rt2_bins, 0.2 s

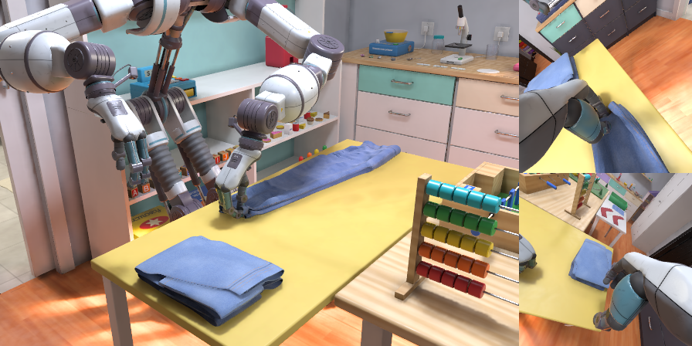R 465 -611 205, -10 1 -100, 97 -24 -9, 69, tips 21 14 153, 30 102 154, 6 103 155. L 546 -333 23, 2 24 -97, 6 97 24, 0, tips 23 -53 150, 30 -72 154, 6 -70 153. Base. Camera 1345 -1261 635, -57 73 -39, 79 61 -2

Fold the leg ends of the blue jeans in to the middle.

0 128 128 128 128 128 128 107 128 128 128 128 128 128 128 128 128 128 128 129 128 128 128 255 128 127 128 128 128 128 128 128 128 128 128 128
